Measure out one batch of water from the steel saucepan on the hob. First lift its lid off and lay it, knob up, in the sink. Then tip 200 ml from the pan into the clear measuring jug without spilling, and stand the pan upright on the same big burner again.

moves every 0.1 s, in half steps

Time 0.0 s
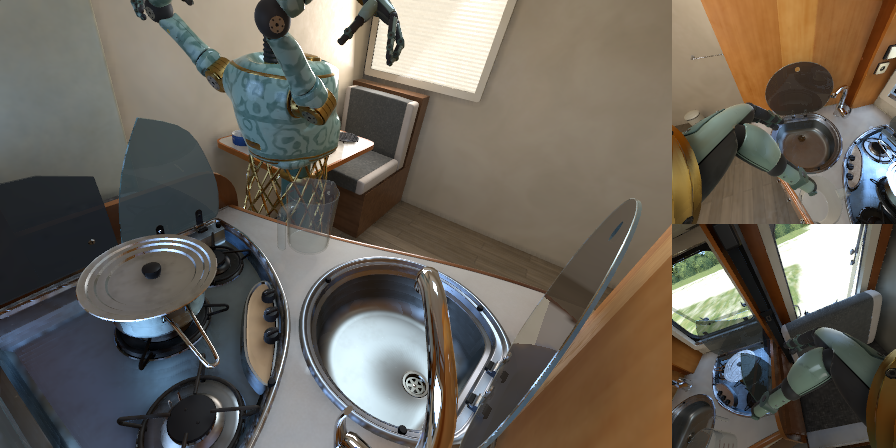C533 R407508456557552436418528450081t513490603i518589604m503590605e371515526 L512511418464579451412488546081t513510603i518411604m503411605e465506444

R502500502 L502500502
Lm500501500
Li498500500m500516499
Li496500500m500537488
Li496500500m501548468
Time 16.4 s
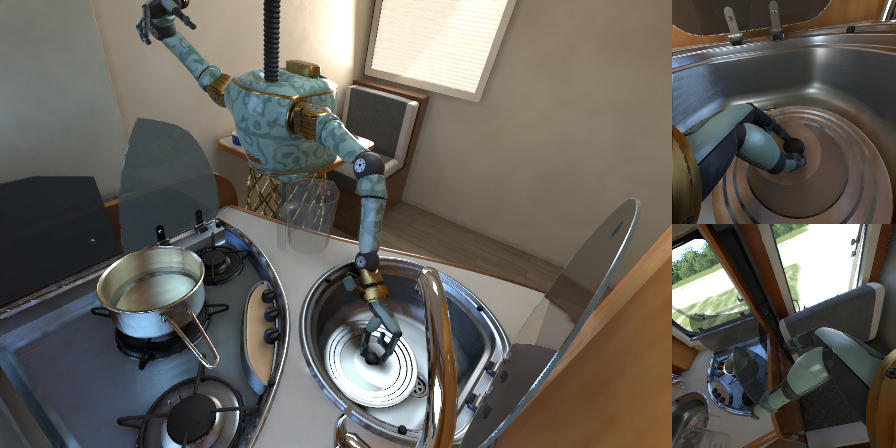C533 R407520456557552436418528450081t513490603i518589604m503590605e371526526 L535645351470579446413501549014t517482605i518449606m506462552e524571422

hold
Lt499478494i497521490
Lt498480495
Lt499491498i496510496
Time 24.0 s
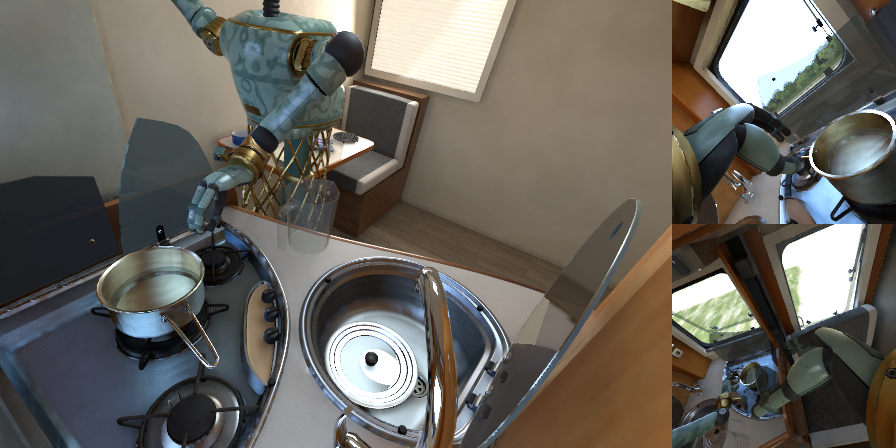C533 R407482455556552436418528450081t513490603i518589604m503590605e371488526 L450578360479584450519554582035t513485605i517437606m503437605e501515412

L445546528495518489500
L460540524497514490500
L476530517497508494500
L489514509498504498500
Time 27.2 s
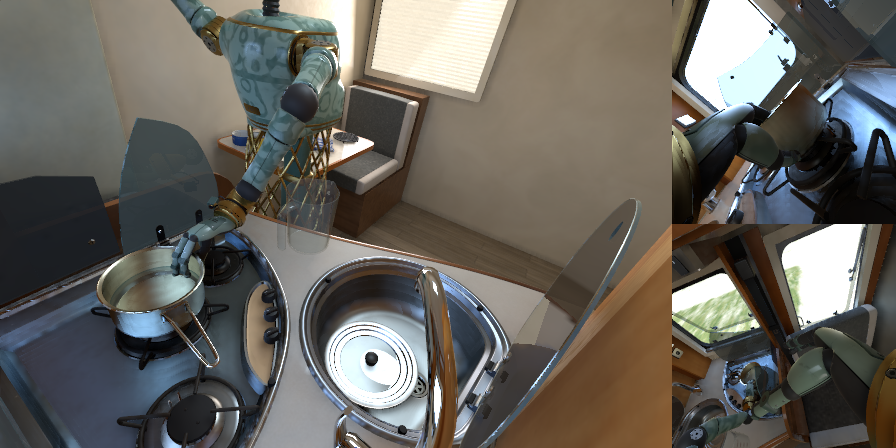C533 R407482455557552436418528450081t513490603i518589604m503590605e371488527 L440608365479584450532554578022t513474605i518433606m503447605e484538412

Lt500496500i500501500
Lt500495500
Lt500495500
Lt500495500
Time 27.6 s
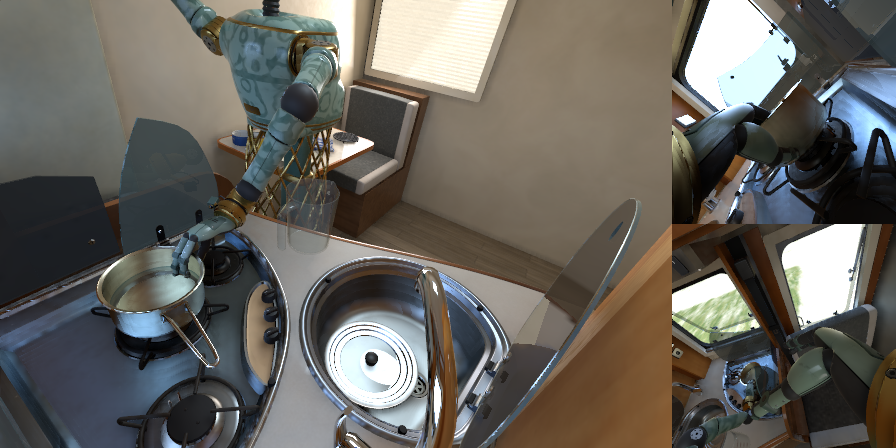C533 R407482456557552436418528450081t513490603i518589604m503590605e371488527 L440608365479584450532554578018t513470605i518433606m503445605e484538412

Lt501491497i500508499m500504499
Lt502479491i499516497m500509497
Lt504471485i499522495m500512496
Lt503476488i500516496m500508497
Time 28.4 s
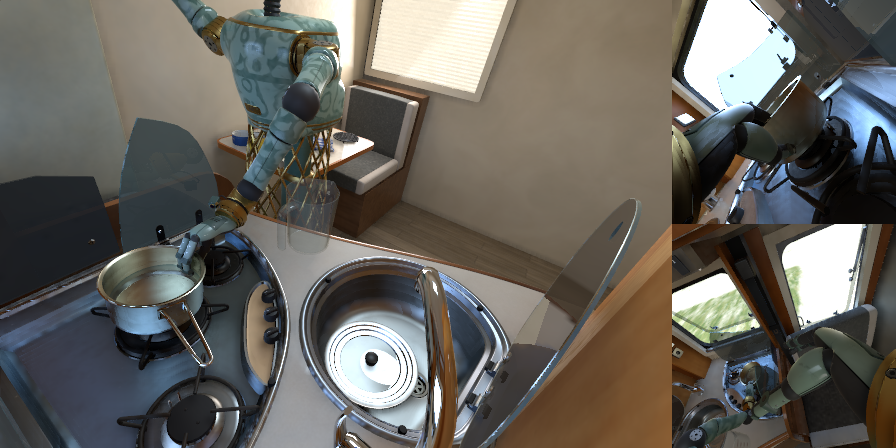C533 R407482455557552436418528450081t513490603i518589604m503590605e371488526 L441609365479585451532553578002t512464603i518449602m504451605e484537412

hold
L496496500498500498500
L496494500500500498500t505475487i500507499m500509496
L496488498502500498500
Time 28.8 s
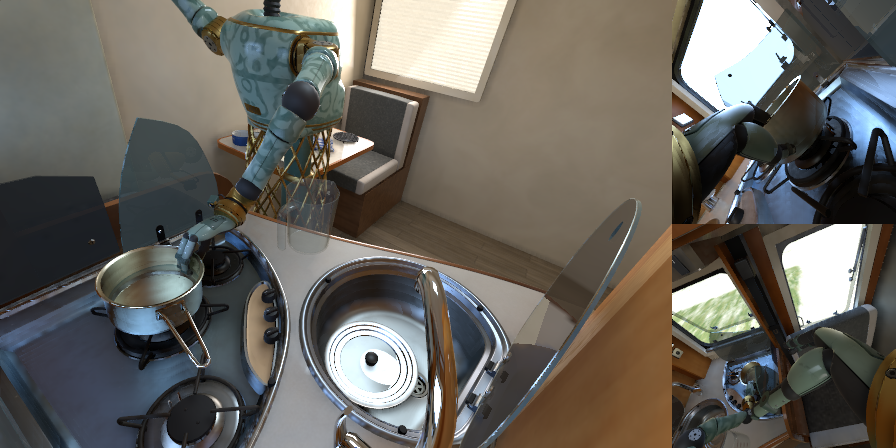C533 R407482455556552436418528450081t513490603i518589604m503590605e371488526 L440608365480585452532552579001t512464603i517450602m504451605e484537412

L498482498504500498500
L498474498506500495500t505474486i500507497m500510495
L498468502508500495500
L498462504510500495500
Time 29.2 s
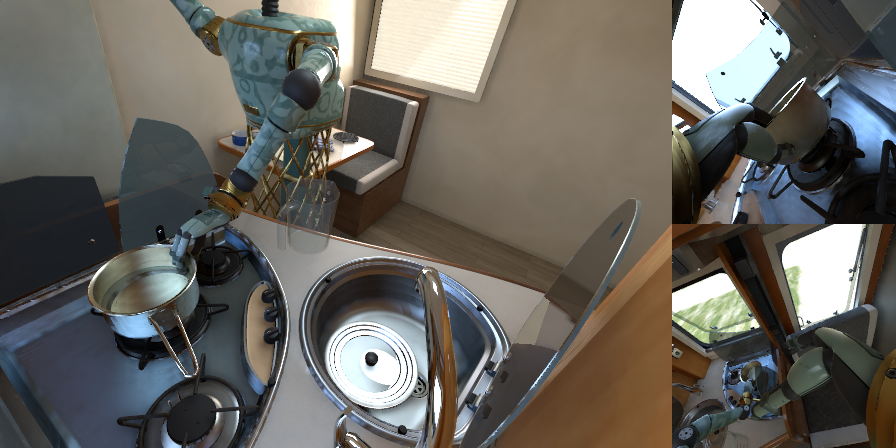C533 R406482455557552436418528450081t513490603i518589604m503590605e371488527 L439604364484590460534543583000t511463603i517450602m505450605e485531411

L500456504510500495500
L500460502510500495500
L498466500510500495500
L496472500508500497500
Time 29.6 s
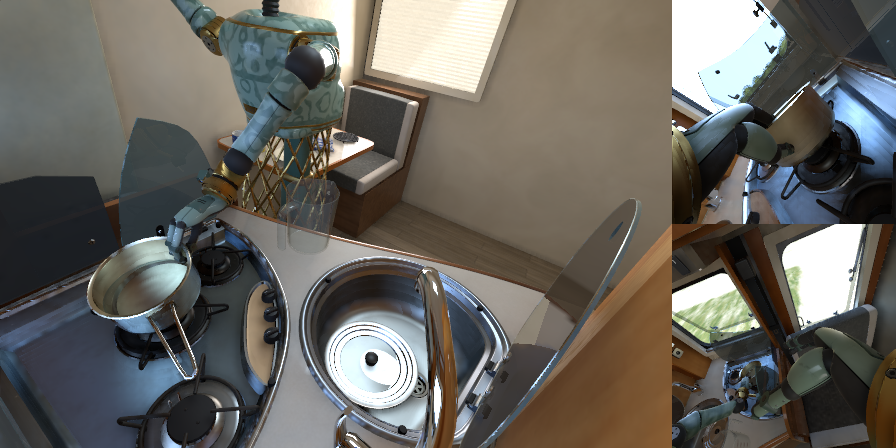C533 R407482455556552436418528450081t513490603i518589604m503590605e371488527 L440598364488595470536533587000t510463603i517450602m505450606e486521411

L496476500504500498500
L498482502
L498486504
hold
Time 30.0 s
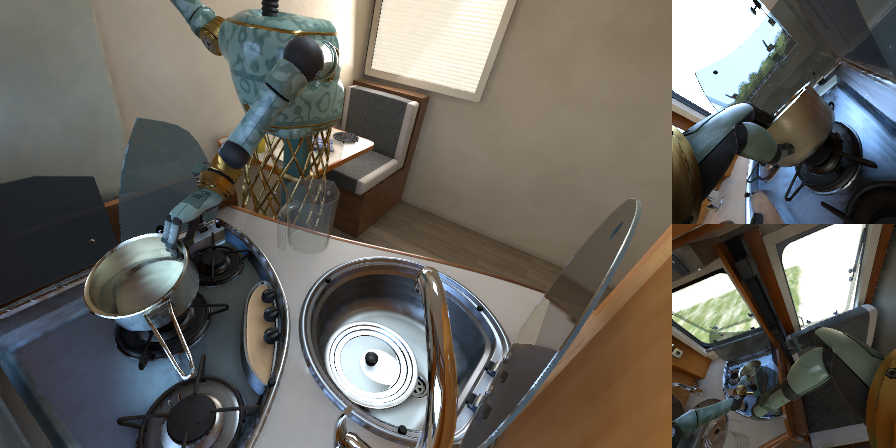C533 R407482455557552436418528450081t513490603i518589604m503590605e371488527 L439595363490595472537530588000t510463603i517450602m505450606e485518411

hold
hold
hold
hold
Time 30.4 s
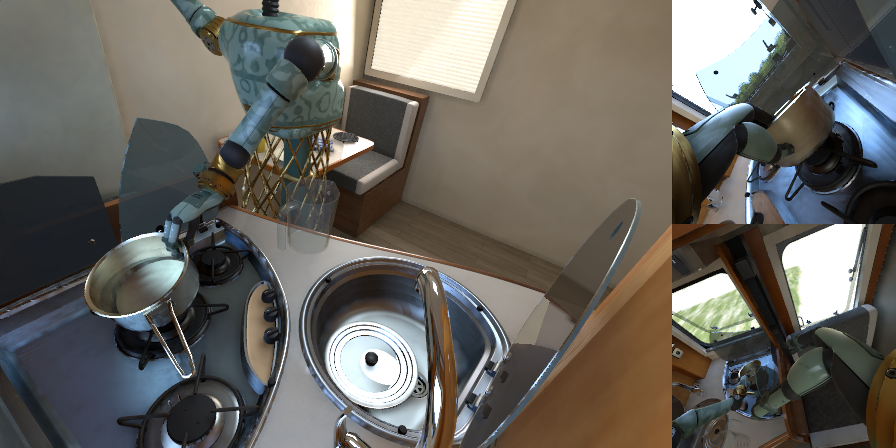C533 R407482455556552436418528450081t513490603i518589604m503590605e371488527 L439595363489595472537530588000t510463603i517450602m505450606e485518411

hold
hold
L500492504
hold
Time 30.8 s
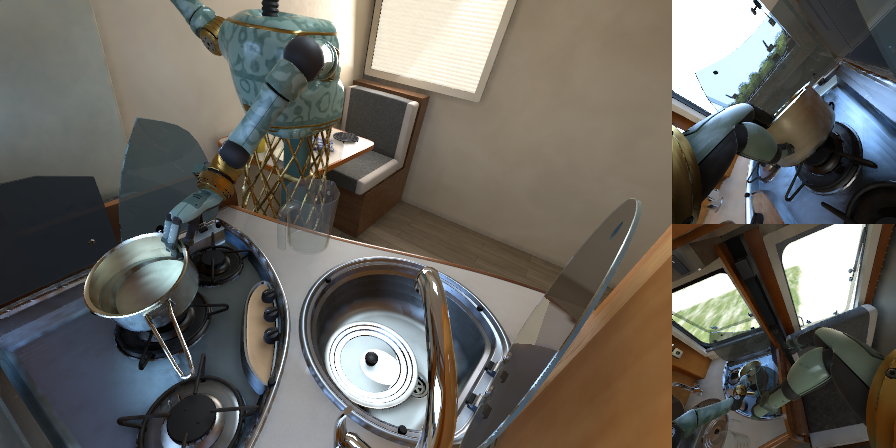C533 R407482455557552436418528450081t513490603i518589604m503590605e371488527 L439595363490595472537530588000t510463603i517450602m505450606e485518411

hold
hold
hold
hold
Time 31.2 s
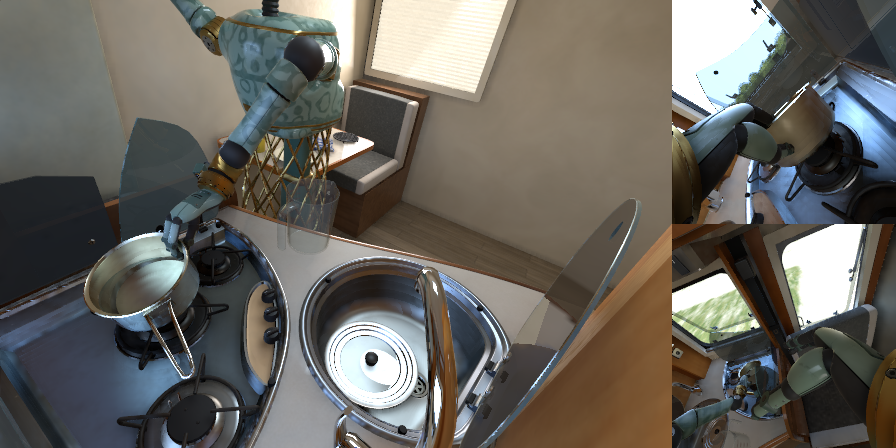C533 R407482455556552436418528450081t513490603i518589604m503590605e371488527 L439595363490595472537530588000t510463603i517450602m505450606e485518411

hold
hold
hold
hold
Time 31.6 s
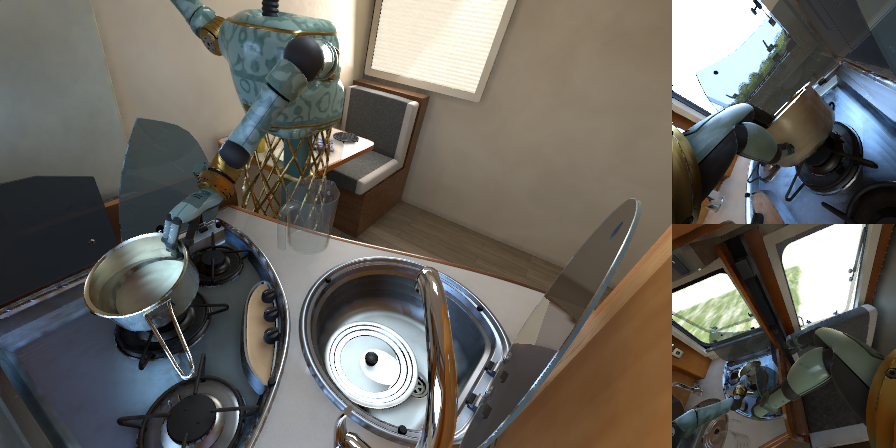C533 R407482455557552436418528450081t513490603i518589604m503590605e371488527 L439595363490595472537530588000t510463603i517450602m505450606e485518411

hold
hold
hold
hold
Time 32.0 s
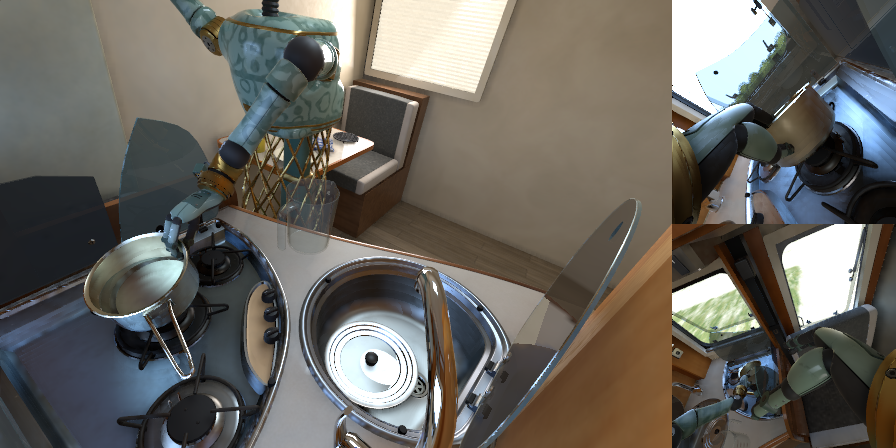C533 R407482455556552436418528450081t513490603i518589604m503590605e371488527 L439595363490595472537530588000t510463603i517450602m505450606e485518411

hold
hold
hold
hold
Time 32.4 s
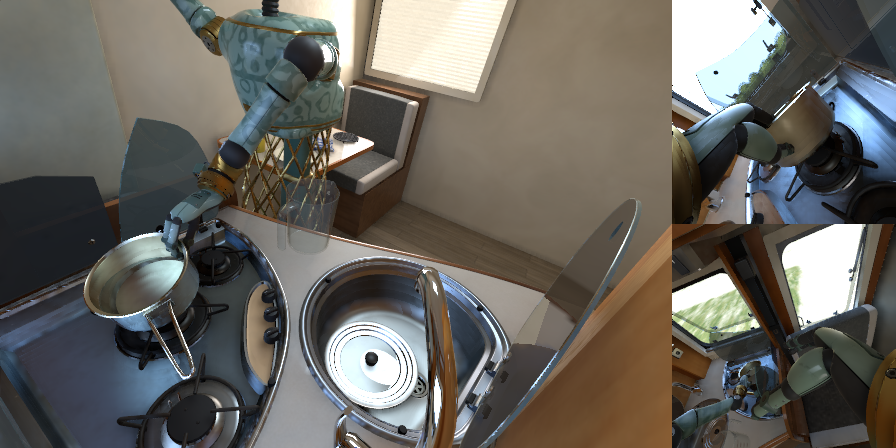C533 R407482455557552436418528450081t513490603i518589604m503590605e371488527 L439595363490595472537530588000t510463603i517450602m505450606e485518411

hold
hold
hold
hold
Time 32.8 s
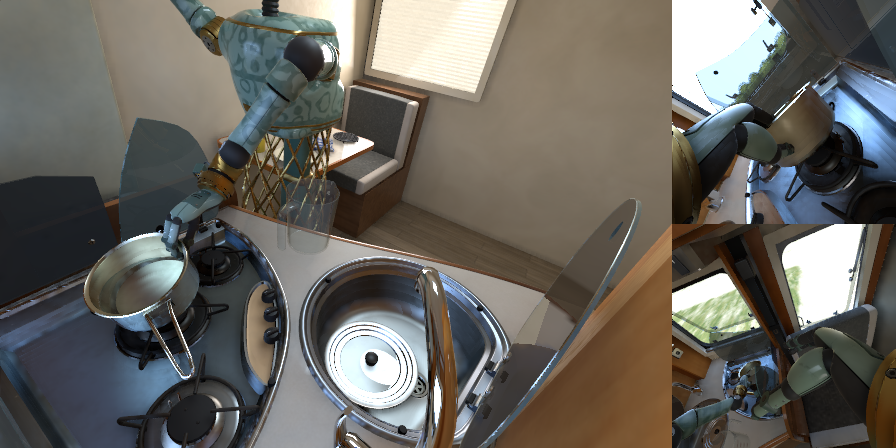C533 R407482455556552436418528450081t513490603i518589604m503590605e371488527 L439595363490595472537530588000t510463603i517450602m505450606e485518411

hold
hold
hold
hold
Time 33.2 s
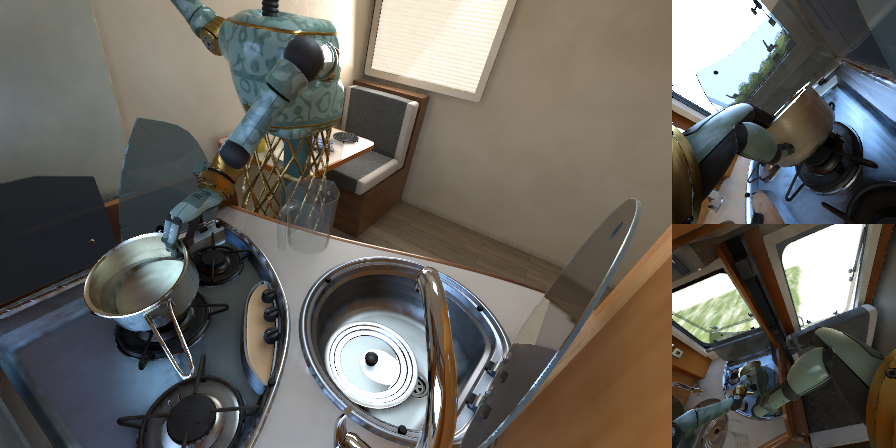C533 R407482455556552436418528450081t513490603i518589604m503590605e371488527 L439595363490595472537530588000t510463603i517450602m505450606e485518411

hold
hold
hold
hold
